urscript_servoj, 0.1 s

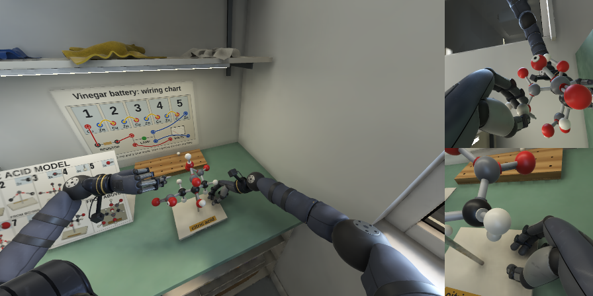R joints 71 -5 -94 51 119 -40 9, 511 231 36, -57 45 -68, 72 68 -15, 22, tips 15 28 124, 24 65 125, 6 65 125, -10 41 66, -22 39 60. L joints -32 46 46 114 140 -68 -131, 393 370 217, 87 -38 -31, 25 89 -38, 14, tips 15 -32 125, 25 -61 126, 7 -62 125, -10 -43 56, -22 -42 51. Torso joints 708. Base. Head 22 33. Camera 129 31 590, 78 31 -54, 37 -93 0
servoj([1.2369, -0.0805, -1.6384, 0.8854, 2.0821, -0.6948, 0.1586]) # right
rq_move(198) # right
set_thumb([0.015, 0.028, 0.124]) # right
set_index([0.024, 0.065, 0.125]) # right
set_middle([0.006, 0.065, 0.125]) # right
set_ring([-0.010, 0.041, 0.066]) # right
set_little([-0.022, 0.039, 0.060]) # right
servoj([-0.5591, 0.8080, 0.7979, 1.9834, 2.4375, -1.1868, -2.2942]) # left
rq_move(217) # left
set_thumb([0.015, -0.032, 0.125]) # left
set_index([0.025, -0.061, 0.126]) # left
set_middle([0.007, -0.062, 0.125]) # left
set_ring([-0.010, -0.043, 0.056]) # left
set_little([-0.022, -0.042, 0.051]) # left
set_torso([0.708])
set_base([0.000, 0.000, 0.0000])
set_head([0.3824, 0.5796])

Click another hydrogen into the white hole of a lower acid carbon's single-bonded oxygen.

servoj([1.2130, -0.1026, -1.6467, 0.8372, 2.0821, -0.7188, 0.1358]) # right
rq_move(173) # right
set_thumb([0.015, 0.028, 0.125]) # right
set_middle([0.003, 0.082, 0.131]) # right
set_little([-0.021, 0.039, 0.060]) # right
servoj([-0.6362, 0.7243, 0.9007, 2.0276, 2.4676, -1.4149, -2.4219]) # left
rq_move(254) # left
set_thumb([0.016, -0.042, 0.122]) # left
set_index([0.023, -0.056, 0.124]) # left
set_middle([0.006, -0.058, 0.124]) # left
set_little([-0.021, -0.041, 0.052]) # left
set_torso([0.707])
set_base([0.000, 0.000, 0.0002])
set_head([0.3798, 0.5798])
